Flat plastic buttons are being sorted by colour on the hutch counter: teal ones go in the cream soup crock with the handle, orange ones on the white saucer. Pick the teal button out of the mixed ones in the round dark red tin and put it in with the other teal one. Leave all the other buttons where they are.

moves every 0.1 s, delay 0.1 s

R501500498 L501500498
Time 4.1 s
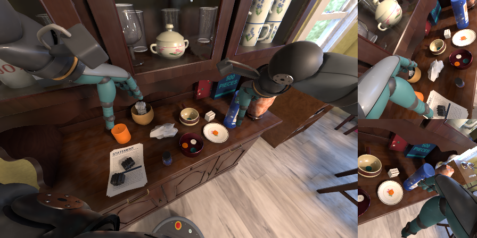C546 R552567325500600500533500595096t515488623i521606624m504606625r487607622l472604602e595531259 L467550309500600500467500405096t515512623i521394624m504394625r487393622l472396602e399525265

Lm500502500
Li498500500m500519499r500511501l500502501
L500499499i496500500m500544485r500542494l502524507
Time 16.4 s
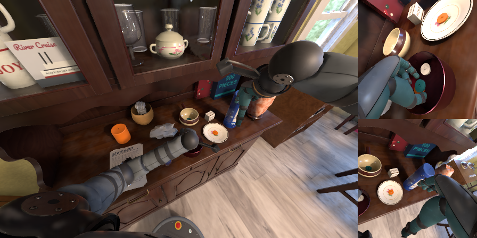C546 R551567325500600500532500595096t515488623i521606624m504606625r487607622l472604602e595531259 L512634334483598504475500403021t515478624i515428625m507457574r490459566l479461560e453605285

Lt501495500i500504500
Lt501495500i500504500
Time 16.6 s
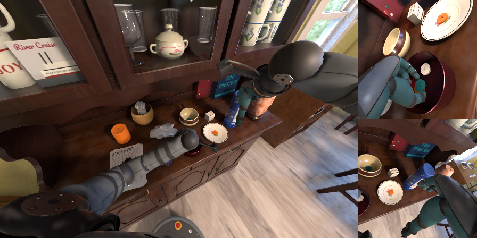C546 R551567325500600500532500595096t515488623i521606624m504606625r487607622l472604602e595531259 L512634334482598504475500403017t514475625i515430625m507457574r490459566l479461560e453605285

Lt501495500i500504500
Lt501497500i500505500
Lt501496499i501503499r500500499
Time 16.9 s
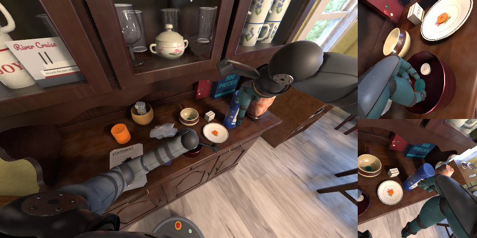C546 R551567325500600500532500595096t515488623i521606624m504606625r487607622l472604602e595531259 L512634334483598504475500403015t514474625i515432626m507457574r490459566l479461560e453605285

Lt501492498i501507498m500500497r500500497l500500497
hold
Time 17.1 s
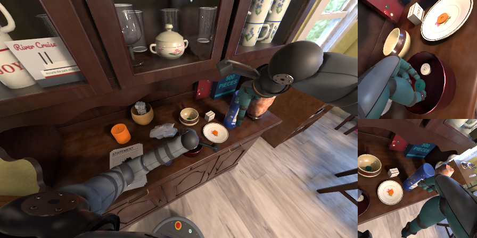C546 R551567325500600500532500595096t515488623i521606624m504606625r487607622l472604602e595531259 L512634334482598504475500403014t514474625i515433625m507457574r491459565l479461559e453605285

Lt501491498m500500497r499500497
Li501507499m500500497r499500497l500500498
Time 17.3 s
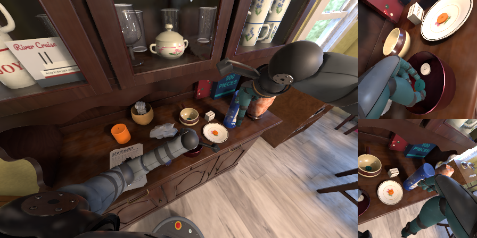C546 R551567325500600500532500595096t515488623i521606624m504606625r487607622l472604602e595531259 L512634334482598504475500403013t514473624i515433625m507457571r490459563l479461557e453605285

Lm500500497l500500498
Lm500500497r500500497l501499498
Lm500500497r500499497l501499498
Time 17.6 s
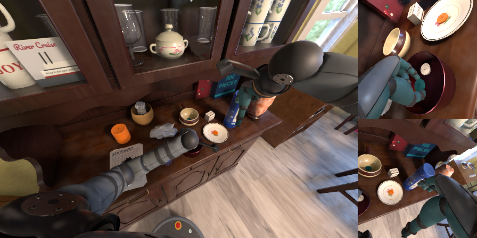C546 R551567325500600500532500595096t515488623i521606624m504606625r487607622l472604602e595531259 L512634334483598505475500403013t514473624i515433625m507457569r490460561l479460555e453605285

hold
L499498499m500500497r500499498l500500498
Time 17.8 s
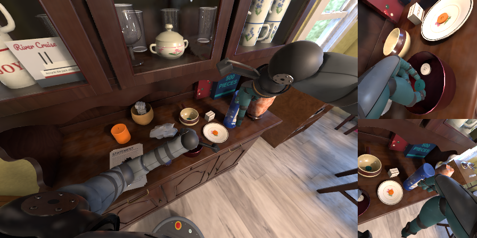C546 R551567325500600500532500595096t515488623i521606624m504606625r487607622l472604602e595531259 L512634334483598505475500403013t514473624i515433625m507457567r490459560l479460554e453605285

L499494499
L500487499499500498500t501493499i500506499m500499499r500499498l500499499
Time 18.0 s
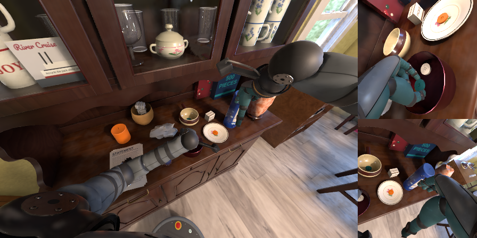C546 R551567325500600500532500595096t515488623i521606624m504606625r487607622l472604602e595531259 L512634334482598504475500403013t514473624i515433625m507457566r490459559l479459553e454605285

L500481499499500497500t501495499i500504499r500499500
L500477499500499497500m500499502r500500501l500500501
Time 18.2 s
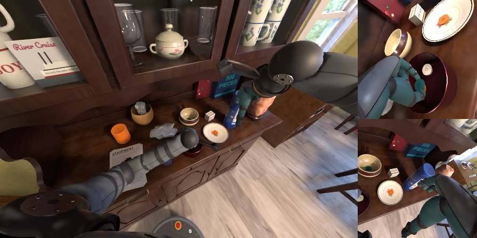C546 R551567325500600500532500595096t515488623i521606624m504606625r487607622l472604602e595530259 L512630334484599504475500403010t515471624i515435625m507456565r490458558l479459552e454605286

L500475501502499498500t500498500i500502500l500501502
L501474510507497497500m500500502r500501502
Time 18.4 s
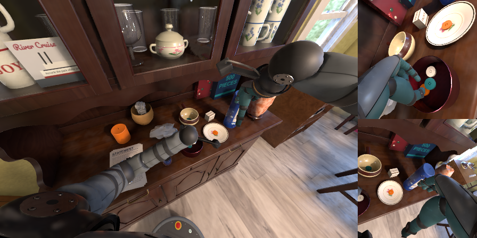C546 R551567325500600500532500595096t515488623i521606624m504606625r487607622l472604602e595531259 L512625334486599504476501403007t515468623i515437625m507456566r490458559l478459553e455604287

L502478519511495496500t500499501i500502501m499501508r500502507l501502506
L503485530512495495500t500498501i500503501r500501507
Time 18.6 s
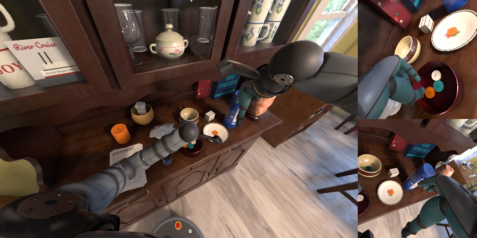C546 R551567325500600500532500595096t515488623i521606624m504606625r487607622l472604602e595531259 L513619339489599513480510403005t515467624i515438625m507456568r490459561l478460555e455603289

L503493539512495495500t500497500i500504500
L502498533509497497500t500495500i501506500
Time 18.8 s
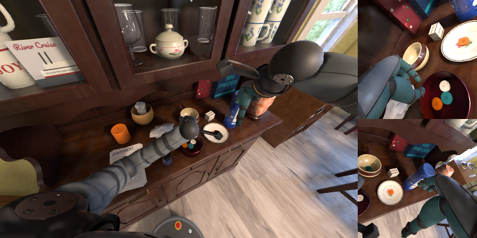C546 R551567325500600500532500595096t515488623i521606624m504606625r487607622l472604602e595531259 L513617348492597521484519403002t515466625i516440626m506457574r490460566l479461559e456601290

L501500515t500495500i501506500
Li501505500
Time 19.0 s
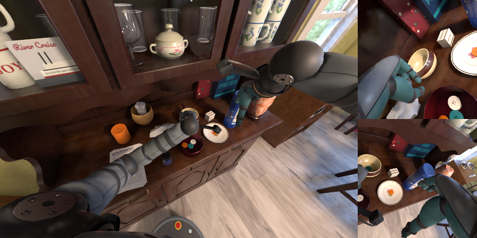C546 R551567325500600500533500595096t515488623i521606624m504606625r487607622l472604602e595531259 L514617352492597524485522404000t515463624i516443626m506457574r490460566l479461559e456601291

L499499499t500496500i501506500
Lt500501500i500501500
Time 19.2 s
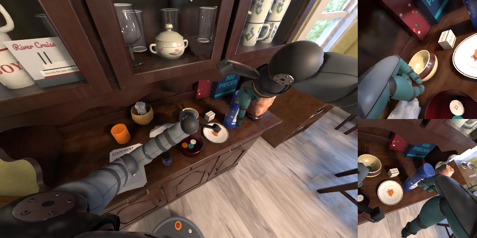C546 R551567325500600500532500595096t515488623i521606624m504606625r487607622l472604602e595530259 L514617352493597524485523404000t515461625i517446626m506457574r490460566l479461559e456601291

L500500496500498499500t500508500i499492500
L500500492499495498500t500513500i498482501
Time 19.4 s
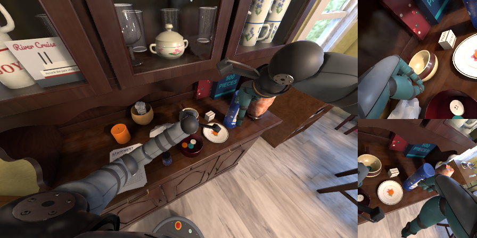C546 R551567325500600500532500595096t515488623i521606624m504606625r487607622l472604602e595530259 L514617352493597524486523404000t515462625i517446626m506457574r490460566l479461559e457601291

L500500488498493496500t500514500i499484500
L500500485498491495500
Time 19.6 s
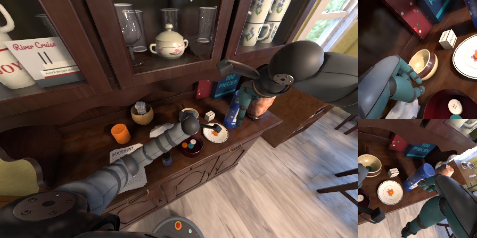C546 R551567325500600500533500595096t515488623i521606624m504606625r487607622l472604602e595530259 L514617350495597522492522403012t515472625i515433626m506457574r490460566l479461559e458602289

L500500482498489494500
L501500480497487493500
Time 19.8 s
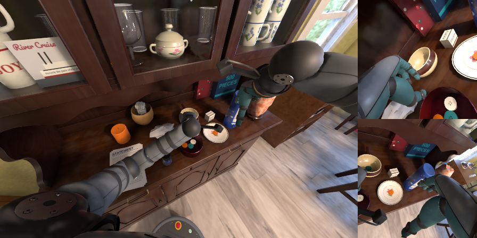C546 R551567325500600500533500595096t515488623i521606624m504606625r487607622l472604602e595530259 L514617346497598521501521402018t515476625i516430626m506457574r490460566l479461559e459604287

L501501480497486493500
L500502480497486493500
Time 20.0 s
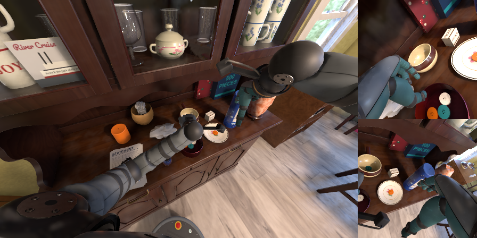C546 R551567325500600500532500595096t515488623i521606624m504606625r487607622l472604602e595530259 L515617343500598519510518402018t515476625i516430626m506457574r490460566l479461559e462605285

L500503481497487493500
L500503484497488494500
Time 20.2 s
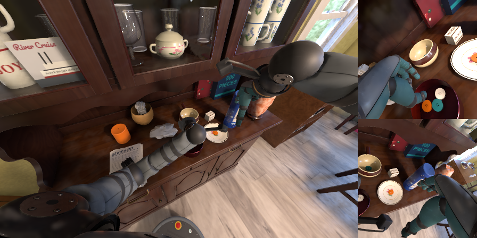C546 R551567325500600500532500595096t515488623i521606624m504606625r487607622l472604602e595530259 L515618338504599517521516404018t515476625i516430626m506457574r490460566l479461559e464607282

L500503487498489495500
L500504490498491495500
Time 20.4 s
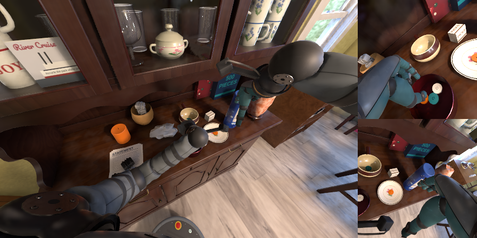C546 R551567325500600500532500595096t515488623i521606624m504606625r487607622l472604602e595531259 L515618335507599515531513406018t515476625i516430626m506457574r490460566l479461559e466608280

L499505493498493496500
L499505496499495498500
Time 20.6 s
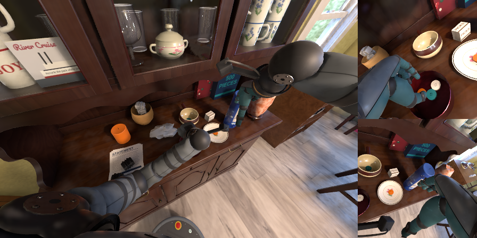C546 R551567325500600500532500595096t515488623i521606624m504606625r487607622l472604602e595531259 L515619333510598514537510408018t515476625i516430626m506457574r490460566l479461559e467609278

L499504498500497499500
hold
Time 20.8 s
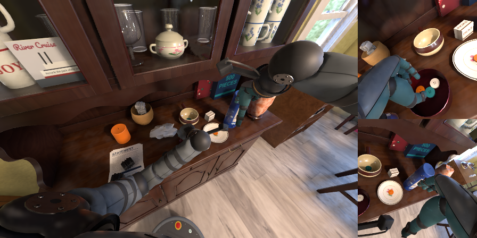C546 R551567325500600500532500595096t515488623i521606624m504606625r487607622l472604602e595531259 L515621333510598514540509409018t515476625i516430626m506457574r490460566l479461559e467609278

hold
L499504500499500499500
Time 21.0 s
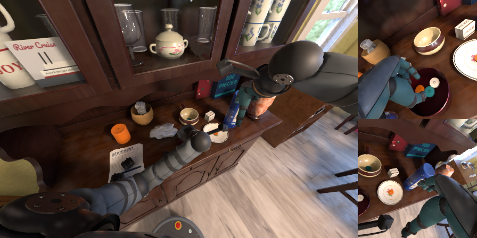C546 R551567325500600500532500595096t515488623i521606624m504606625r487607622l472604602e595531259 L515621333511598515541509409018t515476625i516430626m506457574r490460566l479461559e467609277

L499509500497499499500
L499513500496499499500
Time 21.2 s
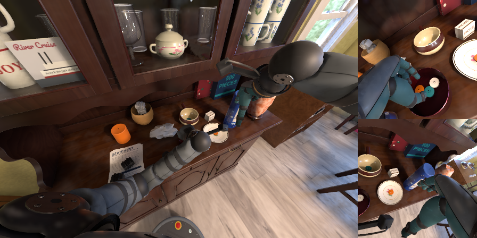C546 R551567325500600500532500595096t515488623i521606624m504606625r487607622l472604602e595531259 L515623333511599512542507409018t515476625i516430626m506457574r490460566l479461559e467610277

L500516501496500498500
L500517501497500498500e496501499
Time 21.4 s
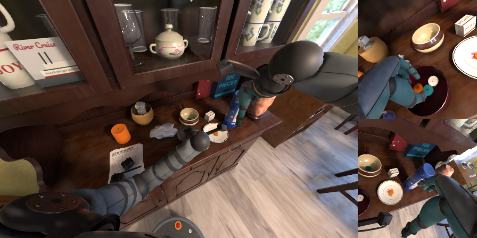C546 R551567325500600500532500595096t515488623i521606624m504606625r487607622l472604602e595531259 L515625333512599510542504409018t515476625i516430626m506457574r490460566l479461559e467610276

L500516500497500498500
L500513500498500499500
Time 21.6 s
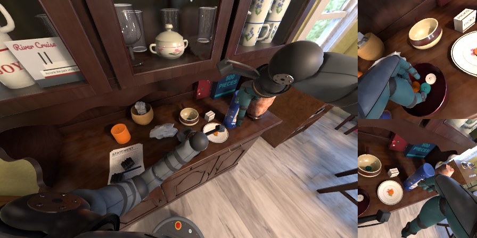C546 R551567325500600500532500595096t515488623i521606624m504606625r487607622l472604602e595531259 L516629333514599508542501409018t515476625i516430626m506457574r490460566l479461559e466610276

L499510499
L500508499
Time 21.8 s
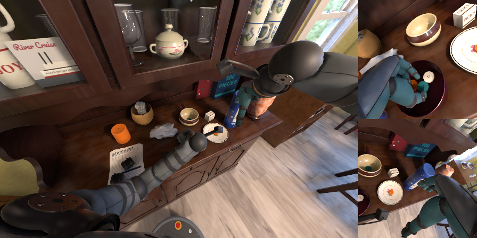C546 R551567325500600500532500595096t515488623i521606624m504606625r487607622l472604602e595531259 L516632333514599506542500409018t515476625i516430626m506457574r490460566l479461559e466611275

L499507499
L499504499
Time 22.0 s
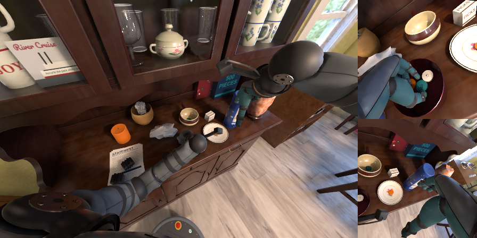C546 R551567325500600500532500595096t515488623i521606624m504606625r487607622l472604602e595531259 L516634333514599506542500409018t515476625i516430626m506457574r490460566l479461559e465611274

Li499500500
hold
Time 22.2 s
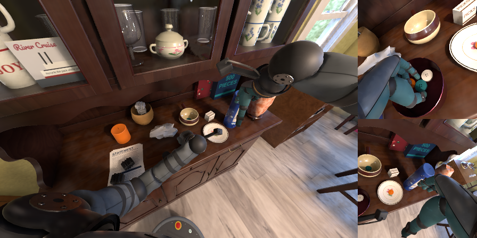C546 R551567325500600500533500595096t515488623i521606624m504606625r487607622l472604602e595531259 L516634333514599507542500409018t515476625i515430626m506457574r490460566l479461559e465611274

hold
L499500499
L499498499
Li499500499
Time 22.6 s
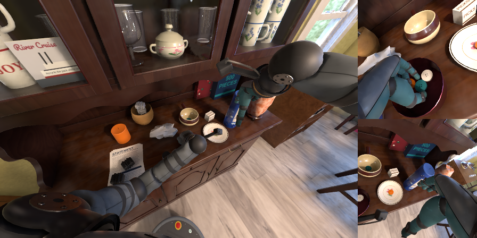C546 R551567325500600500533500595096t515488623i521606624m504606625r487607622l472604602e595531259 L516634333514599506542500409018t515476625i515430626m506457574r490460566l479461559e465611274

hold
L499498499i500500499
